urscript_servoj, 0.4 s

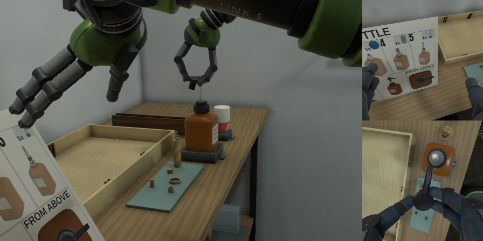R joints 26 1 102 28 -58 135, 550 -391 1024, 23 -8 -97, -96 -20 -21, 20, tips 0 -20 144, 12 17 146, -12 19 147. L joints 6 4 103 52 -91 54, 593 144 1076, 62 -23 -75, -38 -93 -3, 126, tips 0 75 145, 12 -74 147, -12 -74 147. Torso joints 816. Base. Camera 313 615 1188, 25 -93 -26, -97 -26 -3
servoj([0.4457, 0.0204, 1.7842, 0.4946, -1.0170, 2.3645]) # right
rq_move(214) # right
set_thumb([0.000, -0.020, 0.144]) # right
set_index([0.012, 0.017, 0.146]) # right
set_middle([-0.012, 0.019, 0.147]) # right
servoj([0.1012, 0.0627, 1.7896, 0.9147, -1.5840, 0.9430]) # left
rq_move(0) # left
set_thumb([0.000, 0.075, 0.145]) # left
set_index([0.012, -0.074, 0.147]) # left
set_middle([-0.012, -0.074, 0.147]) # left
set_torso([0.816])
set_base([0.000, 0.000, 0.0000])

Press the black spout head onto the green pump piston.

servoj([0.5543, 0.1854, 1.6791, 0.4437, -1.3265, 2.4062]) # right
rq_move(244) # right
set_thumb([0.000, -0.005, 0.139]) # right
set_index([0.012, 0.005, 0.143]) # right
set_middle([-0.012, 0.006, 0.142]) # right
servoj([0.1018, 0.0610, 1.7923, 0.9147, -1.5847, 0.9433]) # left
set_base([0.000, 0.000, -0.0002])
